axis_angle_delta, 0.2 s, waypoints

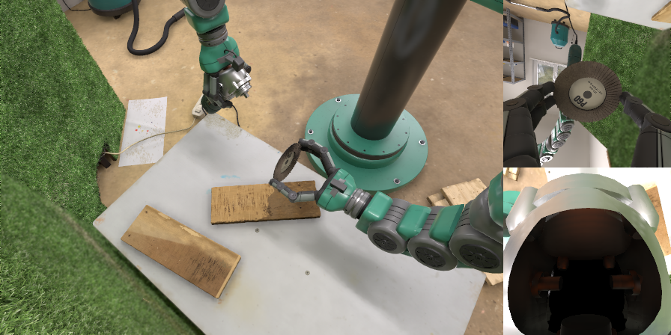R 594 -107 335, -2 20 -98, 100 8 0, 40, tips 0 -34 144, 12 19 143, -12 27 147. L 594 106 289, 21 -98 -5, 96 22 -15, 94, tips 0 57 146, 12 -54 147, -12 -54 147. Camera 848 334 856, -28 -42 -86, -78 62 -6

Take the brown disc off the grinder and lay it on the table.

right position: 0.7 -1.3 -1.3; rotation: -0.34 -0.15 -0.93 5.4; gripper: 2.5; thumb: 0.0 3.0 -1.0; index: 0.0 -1.3 -0.4; middle: 0.0 -2.5 -0.9
left position: 1.3 2.0 -2.3; rotation: 0.80 -0.60 -0.08 18.0; gripper: 7.9; thumb: 0.0 -3.8 -0.4; index: 0.0 3.1 -0.2; middle: 0.0 3.2 -0.2
